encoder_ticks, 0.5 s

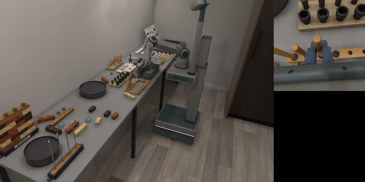R joints -29 68 63 91 -108 85 -59, 444 519 100, 71 0 -71, -1 -100 0, 11. Torso joints 520. Base. Camera -291 2146 980, 33 -80 -50, -92 -39 3
1719,2827,2764,3080,814,3013,1380,11,520,0,0,2048

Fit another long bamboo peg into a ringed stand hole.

1719,2833,2754,3086,807,3006,1392,0,520,0,0,2048
